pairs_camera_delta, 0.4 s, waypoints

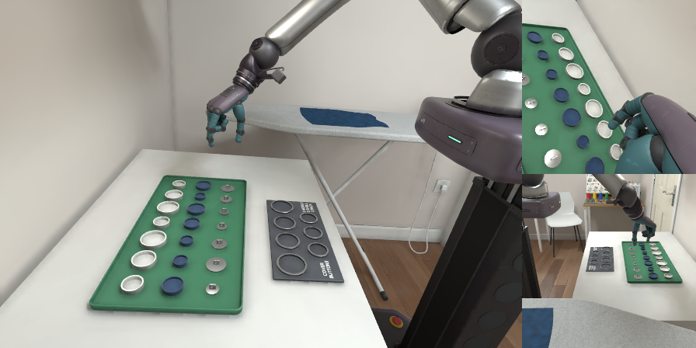R -92 -87 756, -8 90 44, -81 20 -56, 42, tips 15 8 124, 15 85 125, 6 44 74, -10 40 66, -21 39 60. Camera 433, 8 -89 -44

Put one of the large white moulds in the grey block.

position x=-91 y=+123 z=-99 rotation rx=-0.2 ry=+2.3 rz=+1.1 grip=-1 thumb thumb_x=+0 thumb_y=+0 thumb_z=+0 index index_x=+0 index_y=+0 index_z=+0 middle middle_x=+0 middle_y=+0 middle_z=+0 ring ring_x=+0 ring_y=+0 ring_z=+0 little little_x=+0 little_y=+0 little_z=+0
